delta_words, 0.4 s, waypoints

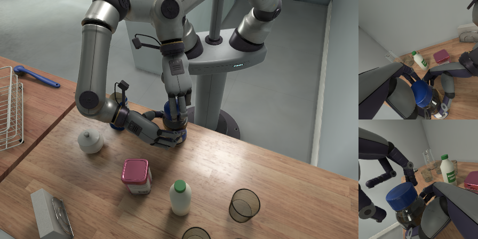R -31 569 418, 70 53 47, 52 6 -85, 67, tips 17 6 137, 26 92 138, 6 88 138, -15 84 134. L -25 490 427, 0 100 0, -24 0 97, 73, tips 17 -7 137, 27 -96 138, 6 -96 138, -11 -31 88. Camera 654, -2 79 61, 100 2 0

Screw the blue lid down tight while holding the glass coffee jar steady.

R up 1 tipaway 0 close 15t505543492i498474496m500484496r499497499 L left 1 down 1 away 2 ccw 15 tipright 1 close 1t500500500i500500500m500500500r500500500
